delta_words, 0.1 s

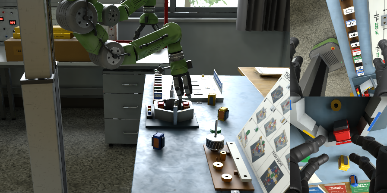R 167 465 1371, 25 97 -5, 21 -1 98, 41, tips 18 -29 147, 18 28 146, -18 27 146, -18 -27 146. L 19 333 1839, 0 100 0, 95 0 -32, 126, tips 18 74 147, 18 -74 147, -18 -74 147, -18 74 147. Base. Camera 574, 0 33 94, 100 0 0

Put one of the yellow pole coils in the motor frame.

R right 62 down 5 near 5 cw 11 close 1t500500500i500500500m500501500r500499500 L right 1 tipaway 0 B500500500
